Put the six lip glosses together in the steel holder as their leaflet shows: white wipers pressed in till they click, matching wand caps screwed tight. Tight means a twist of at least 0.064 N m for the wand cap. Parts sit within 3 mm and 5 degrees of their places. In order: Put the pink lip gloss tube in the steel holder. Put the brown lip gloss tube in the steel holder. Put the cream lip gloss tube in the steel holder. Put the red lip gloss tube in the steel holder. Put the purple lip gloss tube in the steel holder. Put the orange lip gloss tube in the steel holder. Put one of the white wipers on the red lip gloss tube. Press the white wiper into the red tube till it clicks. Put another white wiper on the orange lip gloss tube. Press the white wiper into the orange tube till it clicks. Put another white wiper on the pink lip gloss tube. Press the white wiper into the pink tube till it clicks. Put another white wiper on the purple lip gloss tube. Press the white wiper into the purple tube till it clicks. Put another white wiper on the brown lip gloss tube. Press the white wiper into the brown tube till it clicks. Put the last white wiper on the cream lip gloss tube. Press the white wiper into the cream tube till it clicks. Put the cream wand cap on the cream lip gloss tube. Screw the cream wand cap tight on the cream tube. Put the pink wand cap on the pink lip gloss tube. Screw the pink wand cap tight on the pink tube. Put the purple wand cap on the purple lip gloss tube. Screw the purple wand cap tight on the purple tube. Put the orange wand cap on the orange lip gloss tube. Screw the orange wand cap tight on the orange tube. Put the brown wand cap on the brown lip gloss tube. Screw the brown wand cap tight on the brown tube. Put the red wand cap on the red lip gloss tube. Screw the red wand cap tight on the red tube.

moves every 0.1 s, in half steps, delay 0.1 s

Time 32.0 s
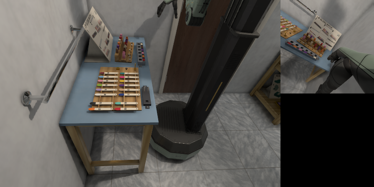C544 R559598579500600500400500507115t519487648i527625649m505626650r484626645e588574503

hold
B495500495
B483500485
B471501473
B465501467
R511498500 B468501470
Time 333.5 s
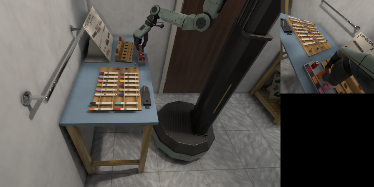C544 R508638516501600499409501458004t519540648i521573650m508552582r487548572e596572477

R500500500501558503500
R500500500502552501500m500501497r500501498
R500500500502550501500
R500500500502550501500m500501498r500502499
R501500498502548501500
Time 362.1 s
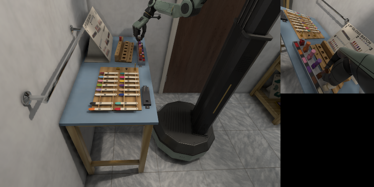C544 R506637553501600499411500455005t519539648i521572650m508553582r487549573e579564504

R500500500501570503500m500500496r500501497
R501500498502562501500
R500500500502560501500m500500497r500501497
R500500500502558501500t503512497m500501498r500501498
R500500500502552501500
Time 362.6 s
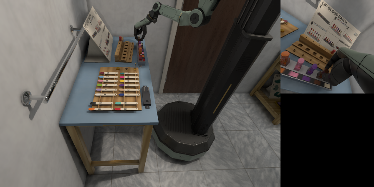C544 R506637554500600499402501520005t519539648i521572650m508553577r487550569e590570487

R501500498502548501500r499502499
R500500500502548501500
R500500500502548501500
R500500500501548498500
R500500500501548498500
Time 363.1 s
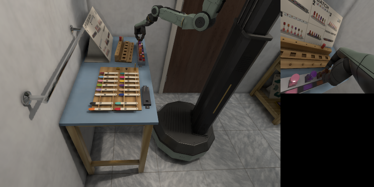C544 R506637554500600499422500563005t520539648i521572650m508554576r486552567e594571480

R498500499502548501500
R499500497502548501500
R501500498501550498500
R500500500501552498500
R500500500500552500500
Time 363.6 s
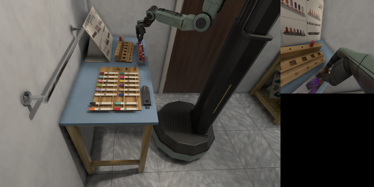C544 R506637554499600500460500591005t520539648i521572650m508554576r486552567e593571478

R498500499500556500500
R500500500499562497500
R500500500499566497500
R498500499498572499500
R498500499498578499500
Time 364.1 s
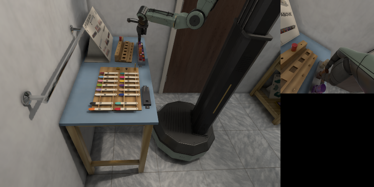C544 R506637554499600500516500599005t520539648i521572650m508554576r486552567e582569482

R500500500499582497500
R499500497499584497500
R499500497497584497500
R500500500496578498500
R500500500496570498500
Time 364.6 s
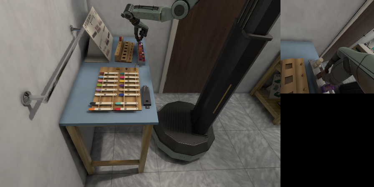C544 R506638553499600501581500559005t520539648i521572650m508554576r486552567e559559493

R501500498496562498500
R501498498498538499500
R500498500498512499500
hold
hold
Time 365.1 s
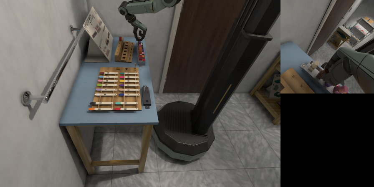C544 R506637553500600501598500519005t520539648i521572650m508554576r486552567e547549503

R500500500498498499500t502509498i501492498
R500500500498496499500t500503499i500497499
R500500500500494500500t500499500i500501500
R500500500500490500500
R500500500500468500500t500499500
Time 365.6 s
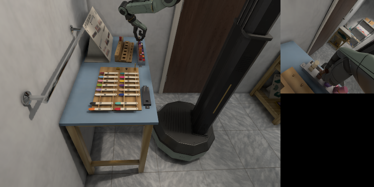C544 R506637553500600500598500522007t520538649i521574650m508554576r486552567e547549503

R500500500500444500500t500499500i500501500
R503502499500432500500t500498500i500502500
R503500499502424501500t500498500
R502500501502418501500
R500500500502416501500m500499503r500498503
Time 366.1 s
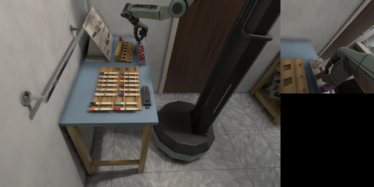C544 R506637553500600499574500567011t519535649i521576650m508554576r486552567e561560492

R500500500501418503500i499501500m500499504r501497507
R500500500501422503500m500499509r501497508
R500500500502428501500m499500506r501498507
R500500500502432501500i500501500r500500505
R500500500501436503500m500500503r500500504
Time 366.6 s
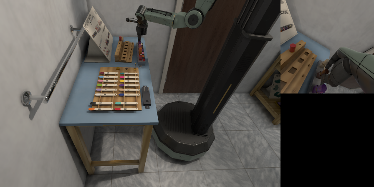C544 R506637554501600499508501600011t519535649i520577650m508553584r487548576e583569482

R500500500501442503500
R500500500501448503500m500500503
R500500500499450502500m500500503
R499500502499450502500
R499500502499452502500
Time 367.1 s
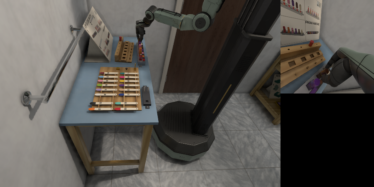C544 R506637553501600500454501589012t519535649i521578650m508553588r487548580e593571479

R500500500499454502500
R500500500499454502500
R500500500500452500500
R500500500500452500500
R500500500499452502500
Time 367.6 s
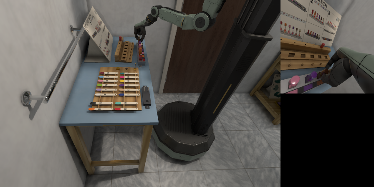C544 R506637554501600500419501559012t519535649i521578650m508553589r487548580e594571480

R499498502499452502500
R499498502500450500500
R500500500500444500500
R498500499498440499500
R500500500498438499500
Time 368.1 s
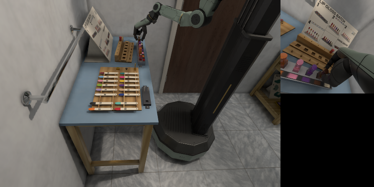C544 R506637553500600500401500513012t519535649i521578650m508553589r487548580e590570488

R500500500498430499500
R500500500499424497500
R500500500501422498500
R500500500498420499500
R501498498499420497500
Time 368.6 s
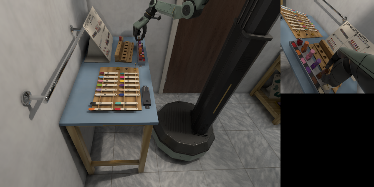C544 R506637553500600501415500448012t519535649i521578650m508553589r487548580e578563505

R499498497499426497500
R499498497499434497500
R500498500499442497500
R501498498499462497500
hold
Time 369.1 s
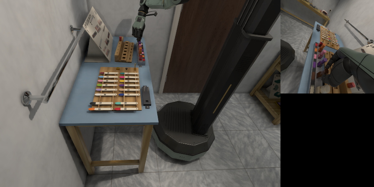C544 R505637553499600500466500406012t519535649i521578650m508553589r487548580e562548522

hold
hold
R500500500t500501500i500498500
R499502502500504500500t500505500i500495500
R499502502500506500500
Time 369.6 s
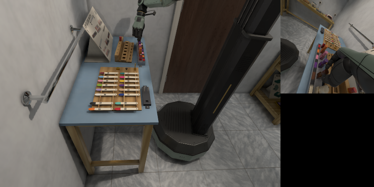C544 R506637553500600500472500404011t519535649i521578650m508553589r487548580e559545524

R502502501500510500500t500504500i501495500
R503500499500530500500t500502499i500497499
R501500498500552500500t501506498i501492498m500500498r500500498
R500502500502562501500t502511496i502489496m500500496r500500496
R500502500502568501500t502512496i502489496
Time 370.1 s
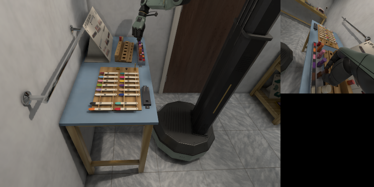C544 R506637553501600500450500414006t519538648i521573650m508553589r487548579e566552519

R502500501500578500500t502513497i502488497m500500496r500500496
R502500501499582502500m500500496r500500497
R500500500501578503500m500500496r500500497
R503500499502576501500i502488496m500500496r500501497
R501502498502572501500
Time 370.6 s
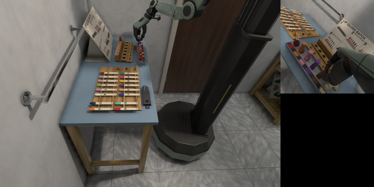C544 R506637554501600499405500468005t519539648i521573650m508553582r487548573e582565500

R500502500502564501500t502511497i501490496m500500496r500501497
R500500500502560501500r500501497
R500500500502558501500t502512496i501489496m500501497
R500500500502552501500m500501498r500501498
R500500500502550501500t503512497r499501498
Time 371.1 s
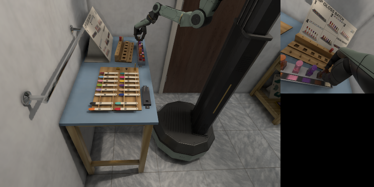C544 R506638554501600499404501529005t519539648i521573650m508553577r487550569e591570485

R500500500502548501500
R500500500502548501500
R500500500500548500500
R500500500500546500500
R498500499503546499500
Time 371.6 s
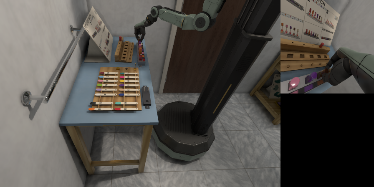C544 R506638554500600499428501569005t519539648i521573650m508554576r486551567e594571479

R498500499503548499500
R501500498500550500500
R500500500500550500500
R500500500500550500500
R500500500501554498500
